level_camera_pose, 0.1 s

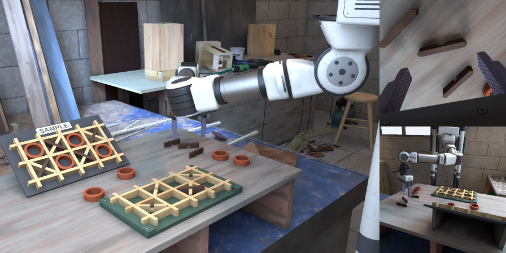R 2 457 1320, 1 100 0, 97 0 23, 91. Base. Camera 515, 0 31 95, 100 -1 0
R500614580501600500597500523091 B500500500

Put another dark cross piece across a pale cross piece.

R500618583500600500597500524091
